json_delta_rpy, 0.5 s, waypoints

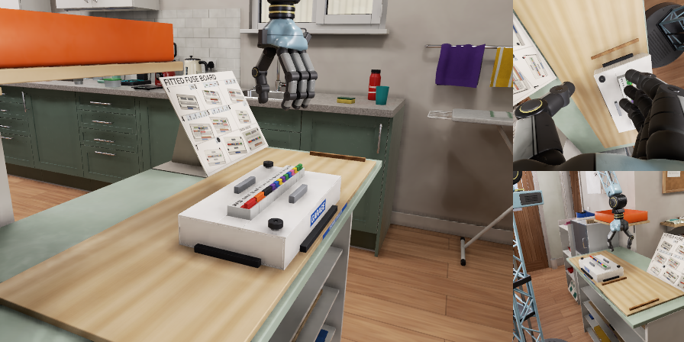R 462 -439 236, 0 0 -100, -61 79 0, 89, tips 0 -55 176, 30 54 178, 0 58 178, -30 54 178. Camera 584 564 352, -7 -96 -29, -100 7 2

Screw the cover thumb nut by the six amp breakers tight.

{"arm": {"position": {"x": -11.6, "y": -13.8, "z": 14.8}, "rotation": {"roll": 0.1, "pitch": 0.2, "yaw": 0.0}, "grip": 0.87, "thumb": {"thumb_x": 0.0, "thumb_y": -24.2, "thumb_z": 0.2}, "index": {"index_x": 0.0, "index_y": 21.2, "index_z": 0.2}, "middle": {"middle_x": 0.0, "middle_y": 21.3, "middle_z": 0.2}, "ring": {"ring_x": 0.0, "ring_y": 21.2, "ring_z": 0.2}}}
